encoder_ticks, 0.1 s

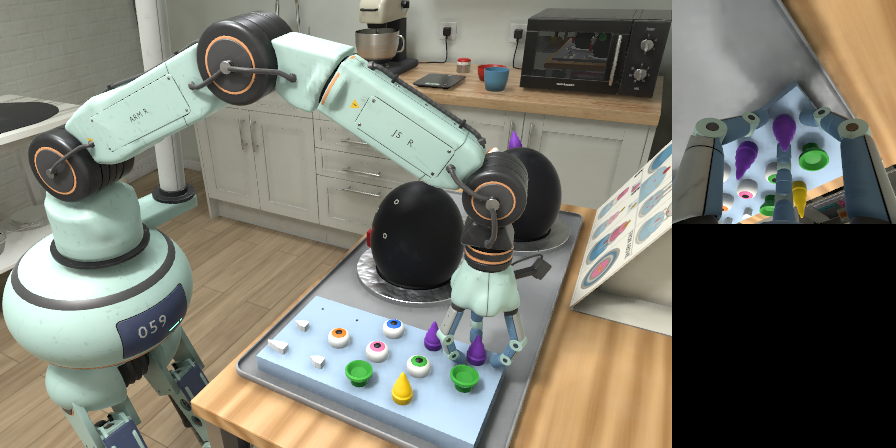R joints -13 51 63 -2 59 81, 617 146 52, 1 0 -100, 40 -92 1, 40, tips 0 -28 146, 24 14 146, -24 14 146. Torso joints 292. Base. Camera 776 -423 561, -51 72 -47, 83 56 -4
1898,2628,2770,2023,2716,2965,40,0,-28,146,24,14,146,-24,14,146,292,0,0,2048

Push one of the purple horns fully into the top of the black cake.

1898,2629,2771,2023,2713,2965,40,0,-28,146,24,14,146,-25,14,146,292,0,0,2048
